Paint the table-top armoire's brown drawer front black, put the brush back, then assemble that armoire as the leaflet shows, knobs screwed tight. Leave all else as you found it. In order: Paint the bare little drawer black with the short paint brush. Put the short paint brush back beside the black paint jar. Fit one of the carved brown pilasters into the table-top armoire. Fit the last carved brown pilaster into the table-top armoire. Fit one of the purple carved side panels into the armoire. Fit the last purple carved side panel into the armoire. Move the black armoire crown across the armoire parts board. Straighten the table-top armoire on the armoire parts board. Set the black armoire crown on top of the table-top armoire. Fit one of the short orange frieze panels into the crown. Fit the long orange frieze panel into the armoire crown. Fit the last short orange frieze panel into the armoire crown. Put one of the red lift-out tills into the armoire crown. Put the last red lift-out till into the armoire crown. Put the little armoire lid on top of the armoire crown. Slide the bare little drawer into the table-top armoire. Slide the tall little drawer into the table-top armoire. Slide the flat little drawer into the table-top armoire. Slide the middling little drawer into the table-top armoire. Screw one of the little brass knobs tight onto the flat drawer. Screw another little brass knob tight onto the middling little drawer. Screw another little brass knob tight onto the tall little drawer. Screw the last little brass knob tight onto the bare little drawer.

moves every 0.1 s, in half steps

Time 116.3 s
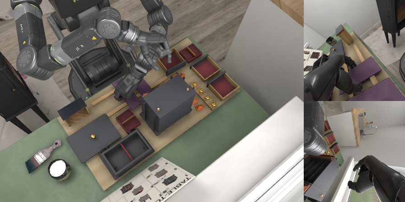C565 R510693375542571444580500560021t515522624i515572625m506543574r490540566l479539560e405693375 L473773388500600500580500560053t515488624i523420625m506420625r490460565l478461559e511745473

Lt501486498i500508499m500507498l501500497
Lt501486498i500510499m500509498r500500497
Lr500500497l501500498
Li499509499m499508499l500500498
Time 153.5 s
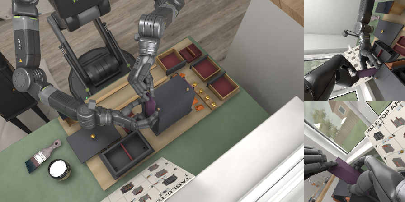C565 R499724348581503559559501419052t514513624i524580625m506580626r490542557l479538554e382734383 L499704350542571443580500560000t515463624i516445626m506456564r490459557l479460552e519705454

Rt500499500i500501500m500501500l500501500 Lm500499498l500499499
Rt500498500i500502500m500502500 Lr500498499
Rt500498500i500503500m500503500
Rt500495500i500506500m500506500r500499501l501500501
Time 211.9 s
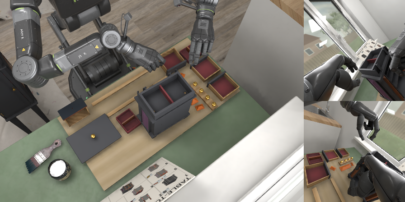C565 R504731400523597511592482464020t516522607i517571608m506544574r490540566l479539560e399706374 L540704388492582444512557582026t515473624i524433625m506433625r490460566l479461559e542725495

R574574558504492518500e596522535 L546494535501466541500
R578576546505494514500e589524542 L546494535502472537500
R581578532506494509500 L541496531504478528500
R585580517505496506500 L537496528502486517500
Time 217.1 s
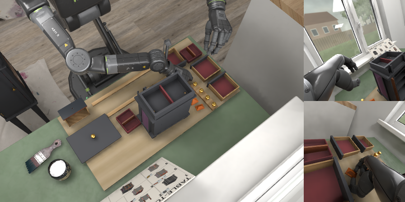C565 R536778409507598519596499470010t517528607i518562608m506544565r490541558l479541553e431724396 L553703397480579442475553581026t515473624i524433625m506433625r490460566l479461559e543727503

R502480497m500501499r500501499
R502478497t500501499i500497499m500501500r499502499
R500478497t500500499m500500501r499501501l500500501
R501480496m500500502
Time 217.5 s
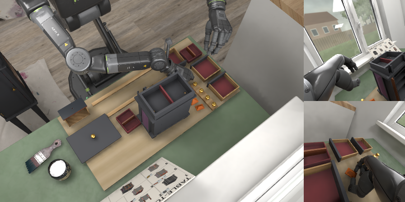C565 R537775408508598519596498471011t518528606i518562608m506544565r490542558l479541553e432722396 L553703397480579442475553581026t515473624i524433625m506433625r490460566l479461559e543727503

R500488497m500499503l500499502
Rr500500501
hold
hold
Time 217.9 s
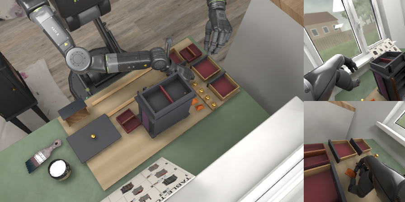C565 R537773408507598519596498470010t518527606i518562608m506543568r490542560l478540554e432721396 L553703397480579442475553581026t515473624i524433625m506433625r490460566l479461559e543727503

hold
R497488500
R497476500498500499500
R496458502491498496500
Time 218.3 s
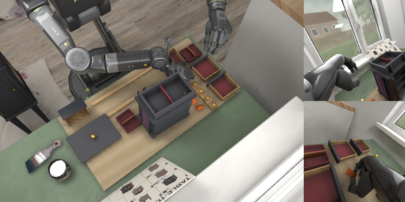C565 R537771408508598519596498470010t518527606i518562608m506543568r490542560l478540555e432720395 L553703397480579442475553581026t515473624i524433625m506433625r490460566l479461559e543727503

R492444504480494493500
R488432506468490489500e491464476
R484430505460488487500e489460474
R482430501455488486500
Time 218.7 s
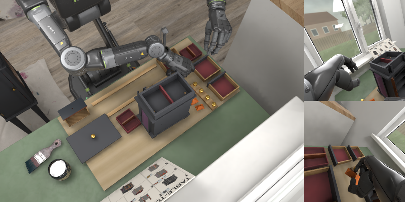C565 R536759408514599499597486478010t518527606i518562608m506543568r490542560l478540555e429714390 L553703397480579442475553581026t515473624i524433625m506433625r490460566l479461559e543727503

R478436499454488485500t500501500
R476438495454486485500t500502499i501497498
R475440493454486485500t500503499i501495498m500501499r500500499l501500499
R473442489455486486500t500504499m500501498
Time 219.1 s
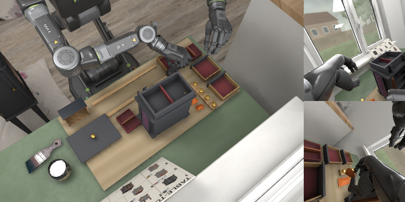C565 R532746406526591468595471495010t518528606i518562608m506544568r490542560l478540554e425708386 L553703397480579442475553581026t515473624i524433625m506433625r490460566l479461559e543727503

R472442487452484487500r500501498l500501498e474468478
R472442481452484487500t500502499i501495498m500500498e474464478
R471442478454484488500t500501498i501496498m500499500r500501500
R472444474454486488500m500500501r500499501l501499501
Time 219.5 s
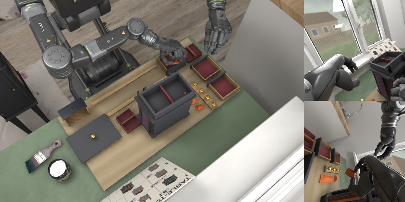C565 R527733401539573443592464517010t518529607i518563609m506544565r490542558l478541553e419701381 L553703397480579442475553581026t515473624i524433625m506433625r490460566l479461559e543727503

R472442471454484488500t499501499m500500502r500499502
R474442468454484491500l501499502
R476440462454484491500e456464479
R479442459454482491500e456464482
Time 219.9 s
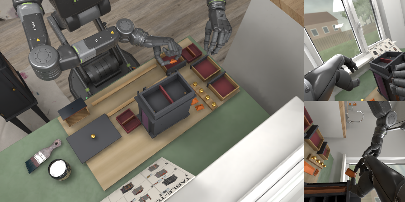C565 R522720394551547428586467539010t517528607i518563609m506544567r490541560l479540554e410695377 L553703397480579442475553581026t515473624i524433625m506433625r490460566l479461559e543727503

R483442457454482491500e450468483
R487446458456484492500
R493452460460486493500 L497496500
R497468468471488495500
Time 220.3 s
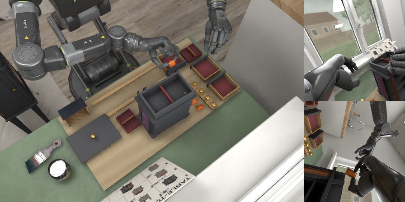C565 R521708385562520424578478558010t517528607i518563609m506544567r490541560l479540555e401690374 L553703397480579442475553581026t515473624i524433625m506433625r490460566l479461559e543727504

R498480479481492498500
R498490489490496500500
hold
hold
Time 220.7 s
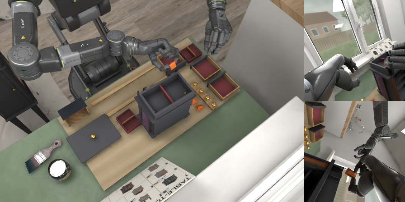C565 R521706382565513425576483563010t517528607i518563609m506544567r490541560l479540555e399689373 L553703397480579442475553581026t515473624i524433625m506433625r490460566l479461559e543727504

hold
Rt500501499m500500501l501499500
hold
hold
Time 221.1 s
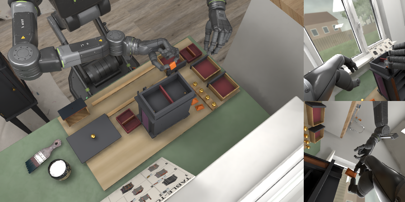C565 R521706382565513425576483563010t517528607i518563609m506544568r490541560l479539555e399689373 L553703397480579442475553581026t515473624i524433625m506433625r490460566l479461559e543727504

Rl501499500
hold
hold
hold
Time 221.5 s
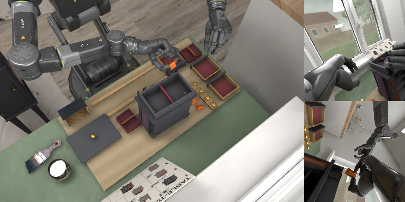C565 R521706382565513425576483563010t517528607i518562609m506544568r490541560l480538555e399689373 L553703397480579442475553581026t515473624i524433625m506433625r490460566l479461559e543727504

hold
hold
R496496499503492500500
R496498499506484502500
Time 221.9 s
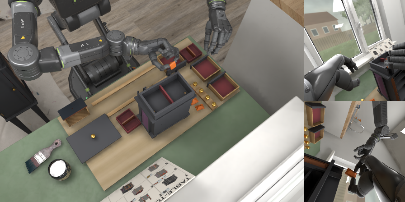C565 R521706382567514427575483564010t517528607i518562609m506544568r490541560l480538555e398689373 L553703397480579442475553581026t515473624i524433625m506433625r490460566l479461559e543727504

R494500498506484505500
R496504499505488504500
R497510498503492502500
R500514497
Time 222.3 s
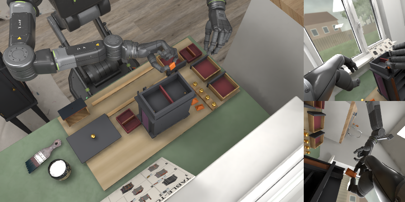C565 R521707382573518434569482570010t517528607i518562609m506544568r490541560l480538555e395689372 L553703397480579442475553581026t515473624i524433625m506433625r490460566l479461559e543727504

R502508494
R503502492
R506498489
R503498490
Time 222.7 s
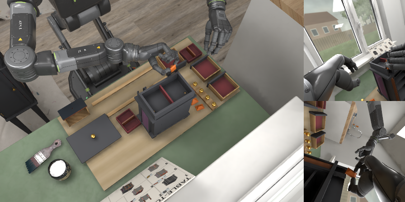C565 R522709380573519434569482571010t517528607i518562608m506544568r490541560l480538555e396691373 L553703397480579442475553581026t515473624i524433625m506433625r490460566l479461559e543727504

R494498491
R489500492
R491502496494500508500
R497506500487500518500
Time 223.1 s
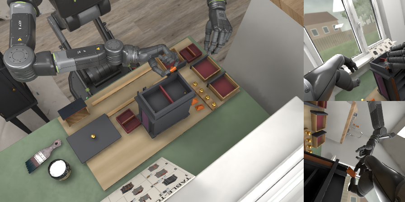C565 R521709379573519434569484571011t518529606i518564609m506544568r490541560l480538555e395689372 L553703397480579442475553581026t515473624i524433625m506433625r490460566l479461559e543727504

R502504504487500518500i501496498
R502506504491502516500
R501508506490500517500
R501510506488500519500
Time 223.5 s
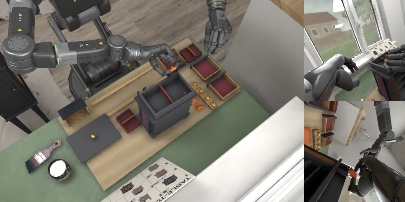C565 R522710379570522432570499571011t517528606i518564609m506544568r490541560l480538555e399678374 L553703397480579442475553581026t515473624i524433625m506433625r490460566l479461559e543727504

R501508506489500514500
R501502506492500511500e518458516
hold
hold
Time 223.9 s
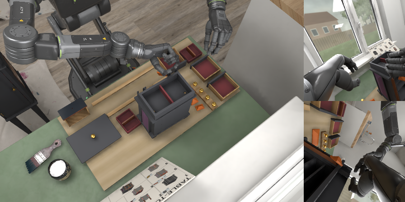C565 R523712380568524431570509571008t517529606i519560607m506544568r490541560l480538555e402670377 L553703397480579442475553581026t515473624i524433625m506433625r490460566l479461559e543727504

R497498500
hold
hold
hold
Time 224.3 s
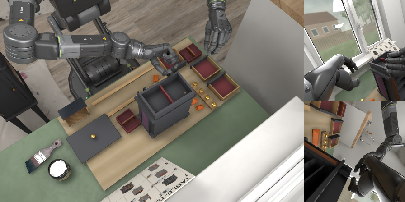C565 R523712380568524431570509571008t517529606i519560607m506544568r490541560l480538555e402670377 L553703397480579442475553581026t515473624i524433625m506433625r490460566l479461559e543727504

hold
hold
Lt500501500i500499500
Lt500507501i499491502m499507495
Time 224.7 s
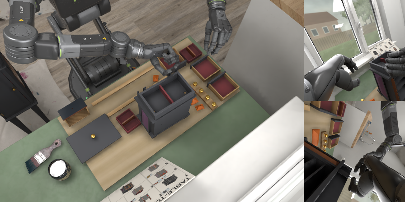C565 R523712380568524431570509571008t517529606i519560607m506544568r490541560l480538555e402670377 L553703397480579442475553581026t515473624i524432625m506433625r490460566l479461559e543727504

Lt500520502i497478502m499518481
Lt500530501i495472501m499522464
Lt500531498i493472497m500515461
Lt500522497i494482496m501506470
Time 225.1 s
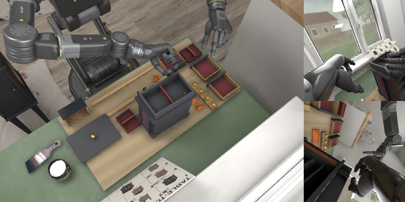C565 R523712380568524431570509571008t517529606i519560607m506544568r490541560l480538555e402670377 L553703397480579442475553581057t515501626i519403627m505455591r490460566l479461559e543727504

Lm501501484
Lm501501492
hold
R492492507 L493502500503502502500t501495501i500504501m500500499
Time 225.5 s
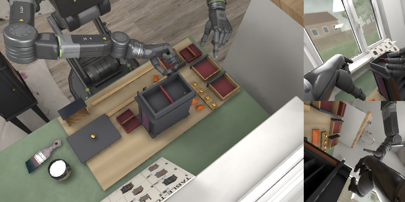C565 R523712380568524431570509571008t517529606i519560607m506544568r490541560l480538555e402670377 L553703397480579442475553581072t514512623i515394624m506457574r490460566l479461559e543727504

R480478520 L480514500510506507500t501489502i500510502
R470468533 L468524499519510514500t500487501i500511501
R467470533501502498500 L463530499533514523500t500487500i500513500
R470482523506506499500 L462536501543514530500t500490500i500511500
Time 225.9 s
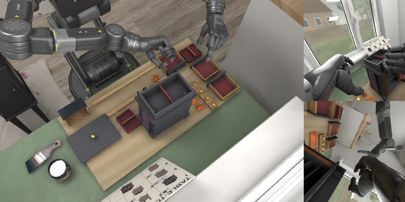C565 R518707385568524430570508571008t517529606i519560607m506544568r490541560l480538555e399665378 L548708398469584455476539589052t515499625i515407625m506456575r490460566l479461559e543725501

R474494501517512498500 L458544503549510532500t500489500i500512500
R476500482528520496500 L450556507550500530500t500486500i500513500
R473504467538530493500e483514492 L438568516549486525500t500488500i500512500
R469502461546534492500 L431578525545472514500t500490500i500511500
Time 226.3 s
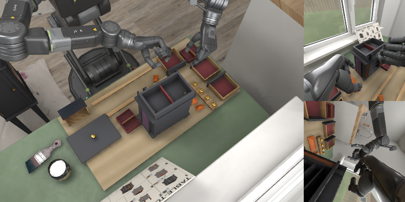C565 R513708382559535427579494561008t517529606i519560607m506544568r490541560l480538555e396666377 L537720400450585485472500596030t515484625i515423625m506456575r490460566l479461559e543723495

R466498459550534490500 L427586530541460506500t500493500i500505500
R464496455550534490500 L427582530535454497500t500499500i500504500
R462496454552532491500 L432574524530450490500t500498500
R460492450553530490500 L441564518526448485500t500498499i500505499m500500499
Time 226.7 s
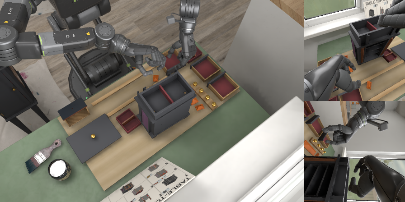C565 R505709373544559432590471533008t517529606i519560607m506544568r490541560l480538555e389670374 L522738407454589492443477579022t515479625i515429625m506456574r490460566l479461559e541729498

R459490449552528487500e455506496 L448554513523446482500t500499500i500501500m500500499
R457488447554526485500e450506497 L454550511521446478500t500499500m501500500
R456486449554522485500 L458544509521446476500m500500501e483492447
R454484448555520484500 L461538508519448474500e492468441
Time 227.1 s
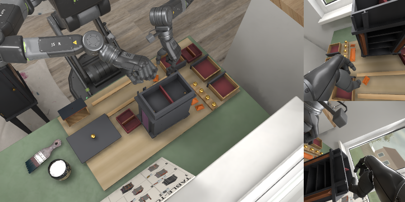C565 R496707363540578451589455501008t517529606i519560607m506544568r490541560l480538555e378671374 L513749409471595492415478547019t515478624i515430625m507457574r490460566l479461559e537731490

R453486449555518484500 L465538506518448473500e492458434
R453484447554516481500 L469536504517450475500e494434428
R451486445554512478500 L473536502515456476500e496412426
R446486442552510477500 L482534504511462478500e491412433
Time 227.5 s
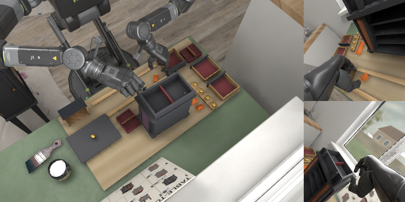C565 R487705353548585479581448471008t517529606i519560607m506544568r490541560l480538555e366673375 L508758410492600496401492513019t515478624i515430625m506457575r490460566l479461559e535718476

R446486439547506475500e448516509 L489530504508472483500e485444451
R451488443537504478500e456534505 L495524504504484491500e485478471
R462492454524504485500 L498514503502492497500e490494487
R475492471512502494500
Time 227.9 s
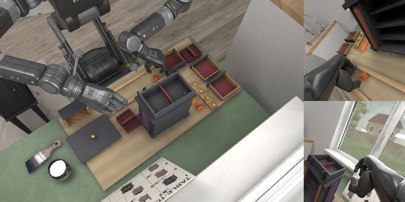C565 R477703341560580500571447454008t517529606i519560607m506544568r490541560l480538555e356678376 L506763410501600500400501498019t515478624i515430625m506457575r490460566l479461559e533710469

R488494489504500498500
hold
hold
hold
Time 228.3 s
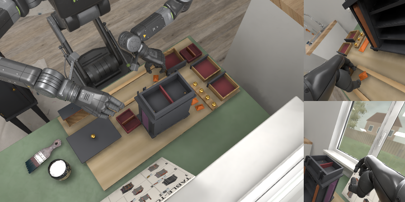C565 R475703339561579501570447453008t517529606i519560607m506544568r490541560l480538555e355680376 L506763410500600500400500498019t515478624i515430625m506457575r490460566l479461559e533710469

R499498504
hold
hold
hold
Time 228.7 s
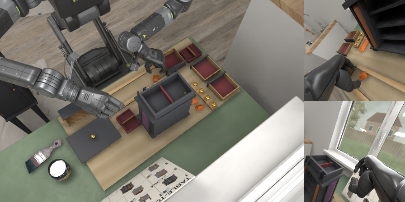C565 R475703340561579501570447453008t517529606i519560607m506544568r490541560l480538555e355680376 L506763410500600500400500498019t515478624i515430625m506457575r490460566l479461559e533710469

hold
hold
R504498505 L502498504
hold
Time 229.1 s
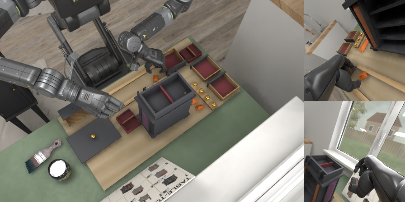C565 R475703340561579501570447453008t517529606i519560607m506544568r490541560l480538555e355680376 L506763410500600500400500498019t515478624i515430625m506457575r490460566l479461559e533710469

R504498505 L502498504
hold
hold
hold
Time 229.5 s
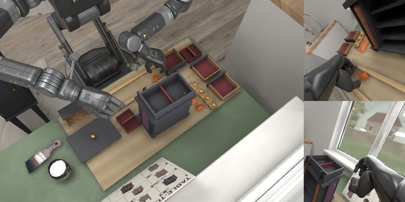C565 R475703340561579501571447453008t517529606i519560607m506544568r490541560l480538555e356680376 L507763411500600500400500498019t515478624i515430625m506457575r490460566l479461559e533710469

L501518506500504500500e504496501
L502536507500508500500e506490502
L504540505500508500500e503486500
L500532503e499484494
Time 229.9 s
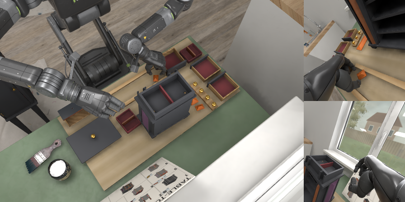C565 R476703340561579501570447453008t517529606i519560607m506544568r490541560l480538555e355680376 L507769411501600500400501502019t515478624i515430625m506457575r490460566l479461559e534709469

L499528504e496496495
L500524503e497506498
L502514501
hold
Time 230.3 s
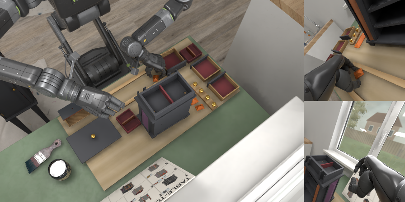C565 R475703340561579501570447453008t517529606i519560607m506544568r490541560l480538555e356680376 L507774411500600500400500502019t515477624i515430625m506457575r490460566l479461559e533708469

L500504503
hold
hold
L500502503501500498500
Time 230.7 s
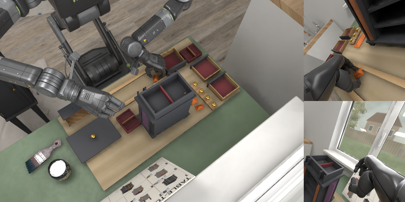C565 R475703340561579501570447453008t517529606i519560607m506544568r490541560l480538555e356680376 L507774411500600500400500502019t515478624i515430625m506457575r490460566l479461559e533708469

L500502503501500496500i500499500e494490491
Lt501499500i499499500e496488492
L500502503500500497500
hold
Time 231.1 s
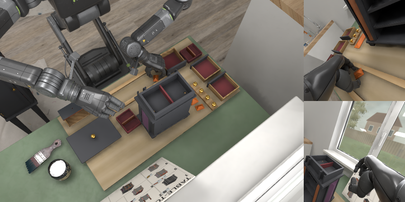C565 R475703340561579501570447453008t517529606i519560607m506544568r490541560l480538555e356680376 L507773411502600500400502502020t514478624i515429625m506456575r490460566l479461559e533707467

hold
Lt501495500i500505500
hold
Li501506500
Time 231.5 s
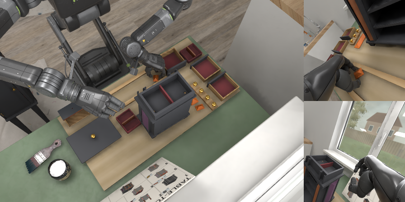C565 R475703340561579501570447453008t517529606i519560607m506544568r490541560l480538555e356680376 L507773411502600499400502502018t514477625i515432626m506457575r490460566l479461559e533707467

Lt501494500i501506500
Lt501494500i501506500
Lt501493500i500505500
Lt501492499i500506500
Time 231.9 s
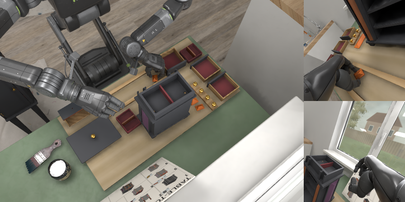C565 R475703340561579501570447453008t517529606i519560607m506544568r490541560l480538555e356680376 L507773411502600499400502503013t514476625i516438626m506457575r490460566l479461559e532707467

Lt501491499i500505500
Lt501491499i501506500
Lt501491499i501506500
Lt501490499i501506500
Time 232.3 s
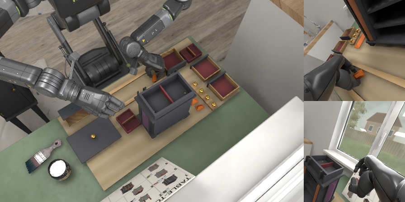C565 R475703340561579501570447453008t517529606i519560607m506544568r490541560l480538555e356680376 L506773411502600499400502503009t514475626i516444626m506456575r490460566l479461559e532707467

Lt501489499i500505499
Lt501488499
L505504504t501487499
Lt501486498
